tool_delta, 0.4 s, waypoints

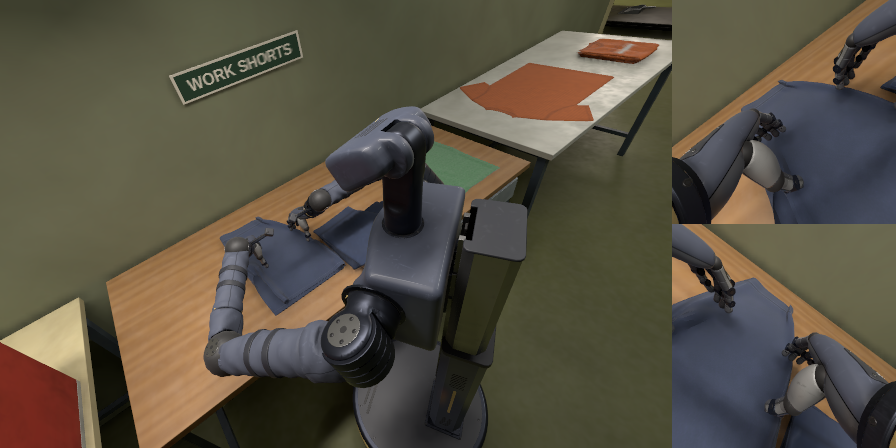R -270 822 825, -16 98 -8, -72 -6 69, 75, tips 15 2 125, 21 92 125, 4 92 126, -12 92 121, -28 94 107. L -403 821 727, 12 98 13, 45 6 -89, 75, tips 15 -2 124, 21 -92 125, 4 -92 125, -12 -92 122, -27 -91 108. Base. Camera 1013, -11 69 71, 99 16 0

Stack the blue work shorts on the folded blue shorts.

R544521508501501493501t500500500i500500500m499500500r500500500l500500500 L454505492501499493499t500500500i500500500m500500500r500500500l499497499 B480501461
